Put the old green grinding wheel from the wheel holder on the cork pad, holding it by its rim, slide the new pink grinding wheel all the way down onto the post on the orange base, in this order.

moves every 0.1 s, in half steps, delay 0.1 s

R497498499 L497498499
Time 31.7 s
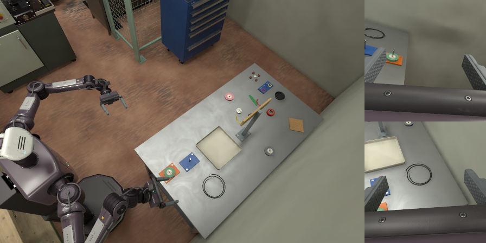C562 R504774299583550525537485408110e413760218 L417799419556507418421475444110e302778438

B500501498
B501504494
B503508488
B505513483
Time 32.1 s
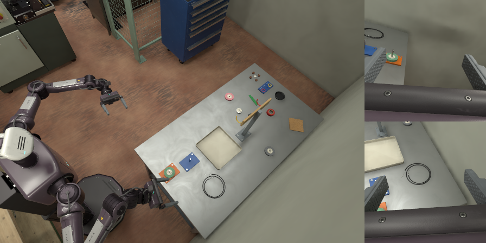C562 R503774297583550524536485408110e412760218 L418798419555507417420475445110e303778439

B506517477
L495500503 B507520471
B508524465
B510527460
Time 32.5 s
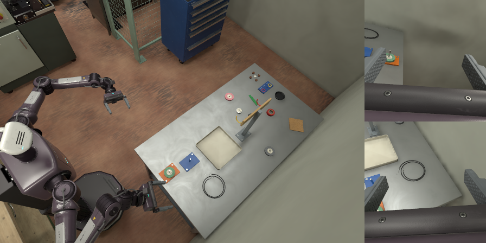C562 R498774292585550518529485405110e402760220 L422799420549507413416475451110e308778448

B511531455
B513534450
B514537446
B515540442
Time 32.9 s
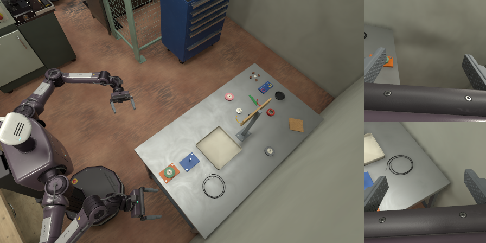C562 R486774282586550505515485402110e382760224 L430798420535507407410475464110e320778463

B517543437
B518546433
B519548430
B520550427
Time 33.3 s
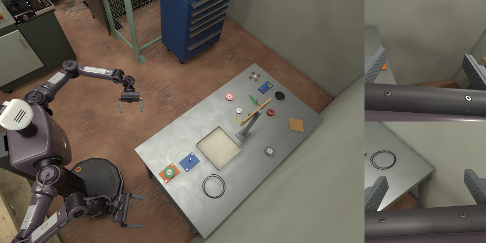C562 R468774272586550488495485401110e356760235 L440799418516507402405475482110e341778481

B521551424
B521553421
B522555419
B523556418
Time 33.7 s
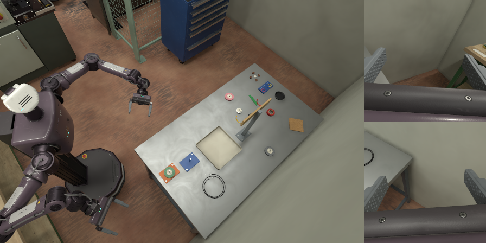C562 R445774264581550468472485405110e327760255 L452799413493507401403475505110e370778498

B523556417
B523556416
B523557416
B523557416
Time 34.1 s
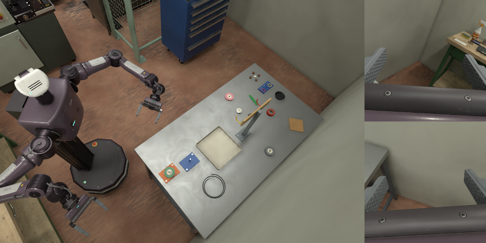C562 R418774263570550449449485415110e302760284 L463799405468507406408475530110e405778507

B523557416
B523556417
B523555419
B522554420
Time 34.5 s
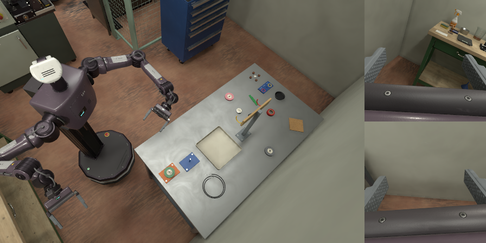C562 R392774269554550433429485431110e285760318 L471799394445507417419475552110e442778508

B521553422
B520551425
B519549428
B519547431
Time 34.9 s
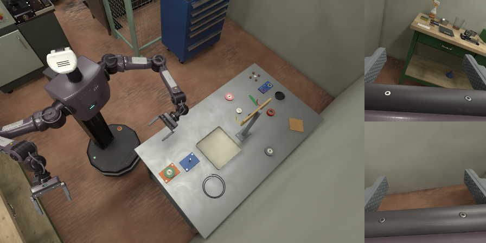C562 R370774279537550422415485450110e278760353 L477799383427507433433475570110e475778500

B518545435
B516542439
B515539442
B514536446
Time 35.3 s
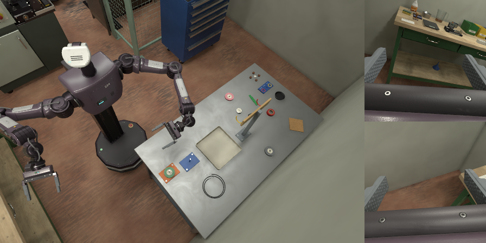C562 R355774292521550416407485468110e278760383 L480799372415507448448475582110e502778487

B512533452
B510530457
B509526462
B508523467
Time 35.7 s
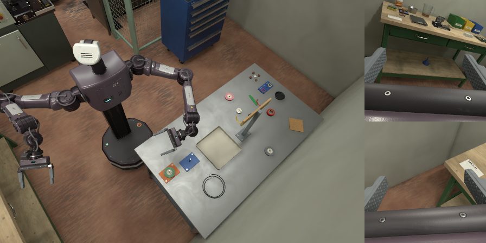C562 R344774303508550414403485482110e282760406 L479799364408507461461475588110e519778474

B507519473
B505515479
B504511484
B502507490
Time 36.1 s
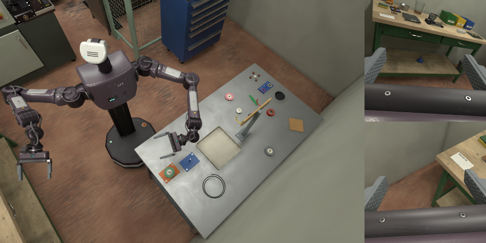C562 R340774309502550413402485489110e286760418 L480799360405507468468475591110e528778466

B501503496
hold
hold
hold
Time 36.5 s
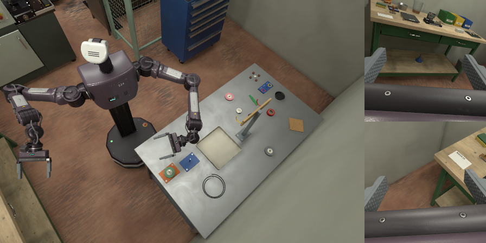C562 R339774310501550413402485490110e287760421 L479799360405507470469475592110e530778464

hold
hold
L504508502501494497478
L504518500504488495500
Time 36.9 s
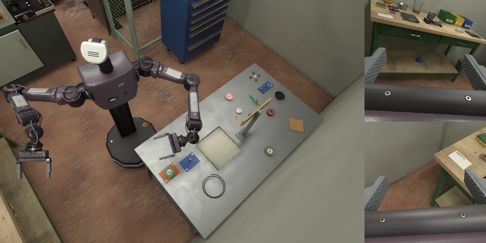C562 R339774310501550413402485490110e287760420 L479799359405507469468475591110e530778464

L508528498508480493500
L511536496508472490500
L514544496509470488500
L514544496509468488500
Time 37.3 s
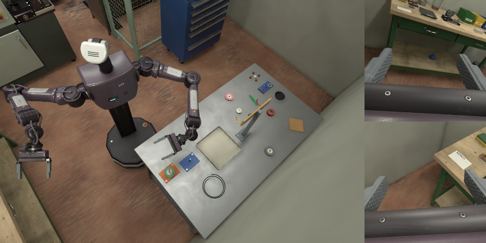C562 R339774310501550413402485490110e287760420 L481806358413515454451472583088e531780470

L515544494511468487500
L515548494512468488500
L515546494510468489500
L514546496509468488500
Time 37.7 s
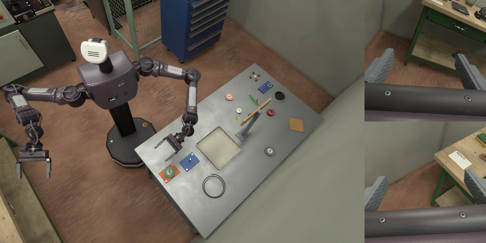C562 R339774310501550413402485490110e287760420 L484817356428527436431471566088e531782478

L515546498511468487500
L517546497511468487500
L517546497511468487500
L517544497510468489500
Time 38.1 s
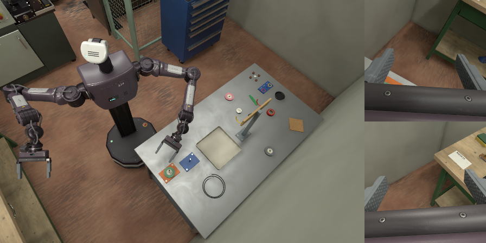C562 R339774310501550413402485490110e287760420 L488827355449539424414475545088e531783482

L518544499510468489500
L518546499511468487500
L516544500511468487500
L516544500511470487500
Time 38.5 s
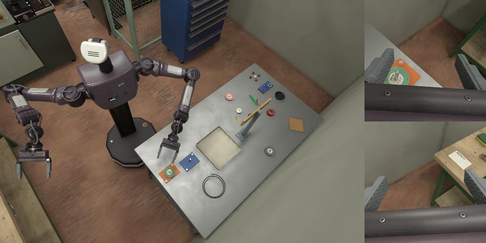C562 R339774310501550413402485490110e287760420 L492837354472549418404480521088e531786483

L518544499509470488500
L519546501510468489500
L517546502512468488500
L517542502511468487500
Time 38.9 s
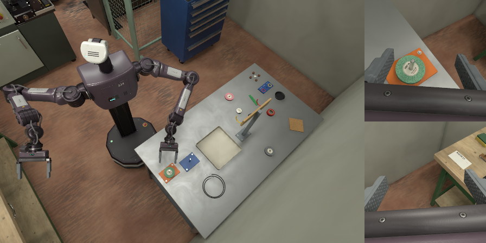C562 R339774310501550413402485490110e287760420 L496848353496558418401488496088e530790479

L516540504509470488500
L515536505507472489500
L512526505507478492500e492510470
L506518503506486494500e493508476
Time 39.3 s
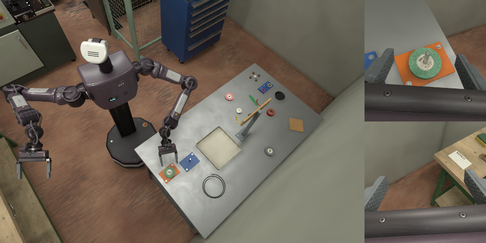C562 R339774310501550413402485490110e287760420 L499856354519562424403498474088e527794473

L504508502e496506489
L502502503500498500500
hold
hold
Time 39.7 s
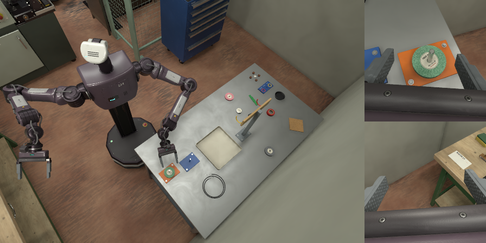C562 R339774310501550413402485490110e287760420 L499858354523563426405500470088e526795470

L501498502
hold
hold
L502498503
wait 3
L499516491
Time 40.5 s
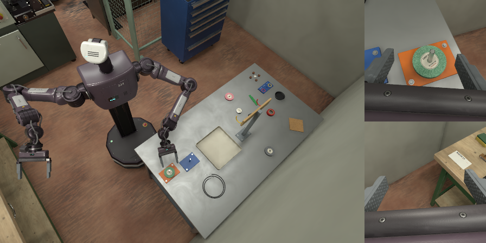C562 R339774310501550413402485490110e287760420 L500858354523563426405500470088e527795470

L499534478
L496546470
L496550470
L497542479
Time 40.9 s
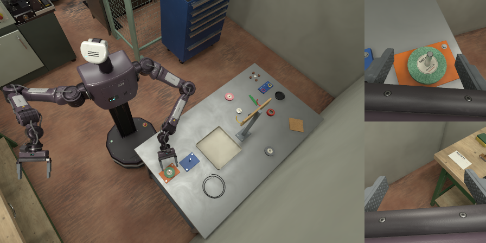C562 R339774310501550413402485490110e287760420 L499866348523564426405500470088e524798466

L499530487
L500528496
L500528500
L500526500
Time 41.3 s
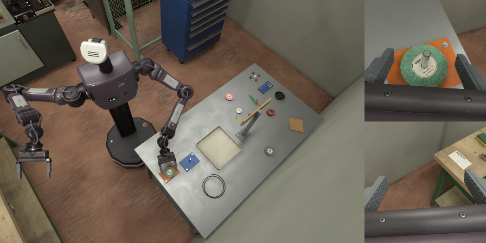C562 R339774310501550413402485490110e287760420 L499874345523563426405500470088e521802461

L500524500
L501514502
hold
hold
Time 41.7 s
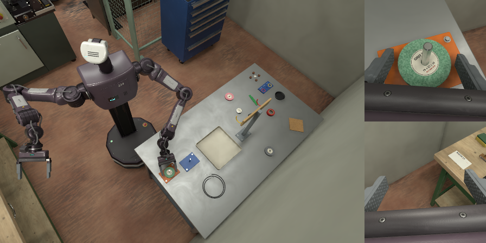C562 R339774310501550413402485490110e287760420 L499878345523563426405500470088e520804460

L502498503500500500472
hold
hold
hold
hold
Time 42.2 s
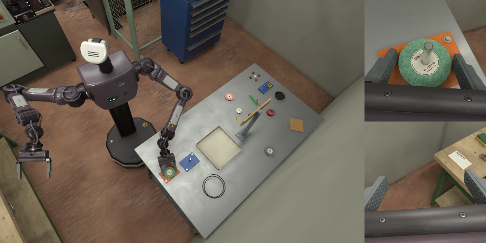C562 R339774310501550413402485490110e287760420 L499878345523564426405500470074e520804460

hold
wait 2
L501488502
L501474502
L501456502
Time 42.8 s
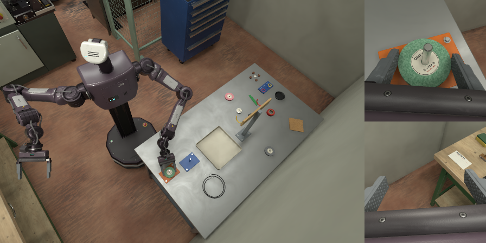C562 R339774310501550413402485490110e287760420 L499877345523564426405500470074e520803460

L501446502
L501440502
L502440503
L500438504
